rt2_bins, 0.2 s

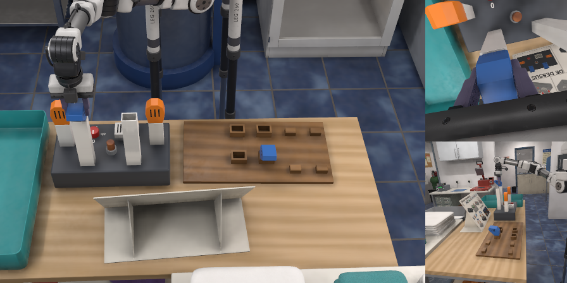R 766 -350 319, -1 0 -100, 0 100 0, 43. Base. Camera 1937 -79 1541, -65 6 -76, 6 100 3

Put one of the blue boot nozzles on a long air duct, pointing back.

0 128 128 124 128 128 128 178 128 128 128
